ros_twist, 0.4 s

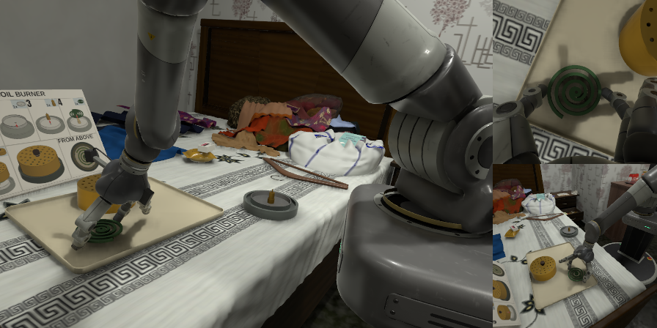R 662 -51 36, 44 0 -90, 4 -100 2, 100, tips 0 -63 176, 30 121 160, 0 60 178, -30 124 157. Base. Camera 181 500 413, 28 -92 -28, -94 -32 12

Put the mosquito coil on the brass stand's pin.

twist: {linear: {x: -0.003, y: -0.007, z: 0.035}, angular: {x: 0.00, y: -0.01, z: -0.01}}
gripper: {position: 0.082}
thumb: {thumb_x: 0.000, thumb_y: 0.017, thumb_z: 0.000}
index: {index_x: 0.000, index_y: -0.018, index_z: 0.015}
middle: {middle_x: 0.000, middle_y: -0.016, middle_z: 0.000}
ring: {ring_x: 0.000, ring_y: -0.025, ring_z: 0.020}
cmd_vel: {linear: {x: 0.000, y: 0.000}, angular: {z: 0.000}}
